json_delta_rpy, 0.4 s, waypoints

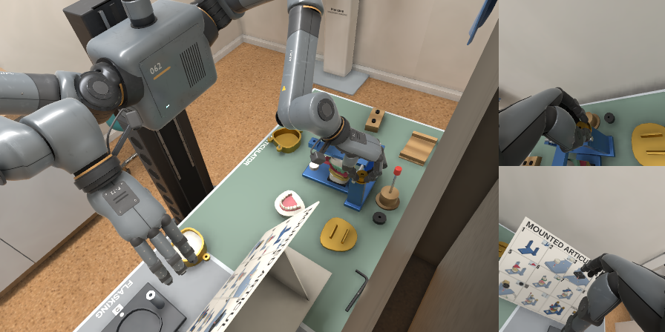R 469 -380 308, -1 0 -100, 98 -17 -1, 96, tips 17 -13 122, 29 106 123, 6 107 125, -18 107 121. L 642 32 139, 2 4 -100, -86 -51 -4, 12, tips 18 -34 123, 25 -60 123, 6 -66 125, -13 -41 58. Base. Camera 789 -471 766, -47 47 -75, 80 59 -14

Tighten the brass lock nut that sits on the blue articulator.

{"right": {"position": {"x": -0.5, "y": 1.4, "z": 1.1}, "rotation": {"roll": 0.0, "pitch": -0.1, "yaw": 0.2}, "thumb": {"thumb_x": 0.0, "thumb_y": 0.1, "thumb_z": 0.0}}, "left": {"position": {"x": -0.9, "y": 2.2, "z": 0.2}, "rotation": {"roll": 0.0, "pitch": 0.0, "yaw": -7.5}, "grip": 0.00, "thumb": {"thumb_x": 0.0, "thumb_y": -21.8, "thumb_z": -8.9}, "index": {"index_x": -1.0, "index_y": 7.6, "index_z": -2.8}, "middle": {"middle_x": 0.0, "middle_y": 16.0, "middle_z": -7.0}, "ring": {"ring_x": 0.0, "ring_y": -0.8, "ring_z": -1.6}}, "base": {"forward": -0.2, "left": 0.0, "turn_left": 0.0}}
